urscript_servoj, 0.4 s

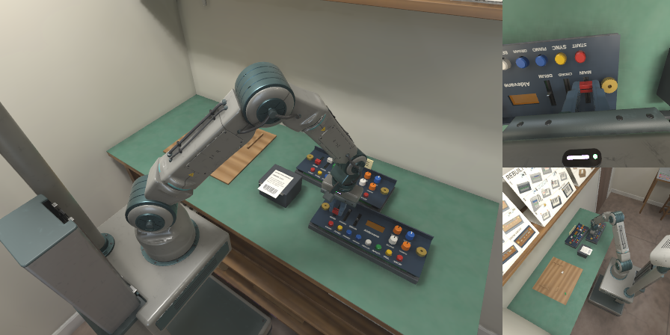R joints 48 42 11 101 -11 38 -30, 460 -331 65, -1 1 -100, 0 100 1, 19. Torso joints 597. Base. Camera -138 -483 820, 56 46 -69, 59 -81 -6
servoj([0.8297, 0.7366, 0.1835, 1.7702, -0.1966, 0.6621, -0.5313])
rq_move(211)
set_torso([0.597])
set_base([0.000, 0.000, 0.0000])

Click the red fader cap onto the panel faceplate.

servoj([0.8288, 0.7419, 0.1821, 1.7704, -0.1976, 0.6564, -0.5309])
rq_move(255)
set_base([0.000, 0.000, -0.0002])
